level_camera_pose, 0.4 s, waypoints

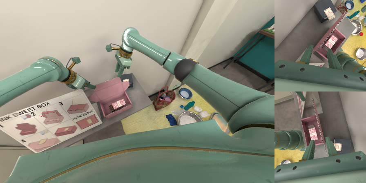R -113 415 401, -41 89 -19, -43 0 90, 33. L -267 433 319, 27 91 32, 82 -4 -58, 43. Base. Head -10 58. Camera 1530, 1 84 54, 100 -1 0
R472604350459589481457500590033 L433608330527591532582496442043 B500500500 E500500

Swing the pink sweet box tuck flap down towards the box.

R471604351460589480455499589033 L432611331525591533580500440043
